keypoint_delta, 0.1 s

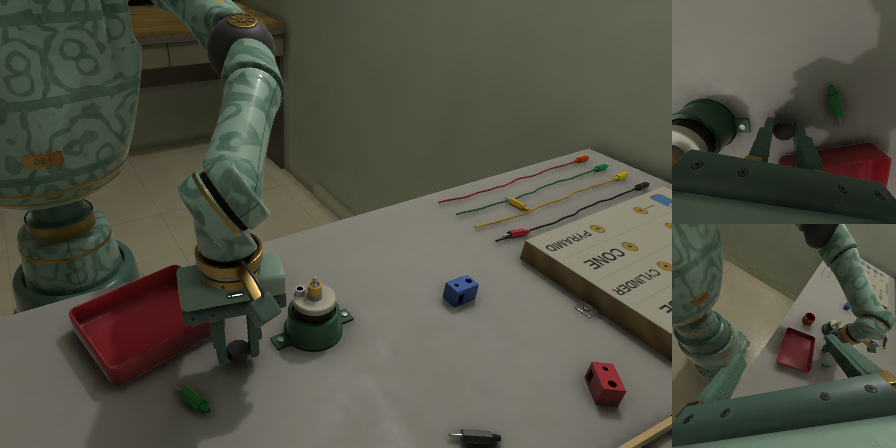R -381 191 448, 52 66 54, 86 -40 -32, 110. L -96 457 423, 0 100 2, -95 1 -32, 27. Base. Camera 484, 3 54 84, 100 -5 0

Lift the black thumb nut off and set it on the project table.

R500500500 L499512500526499508475499491 B500500500
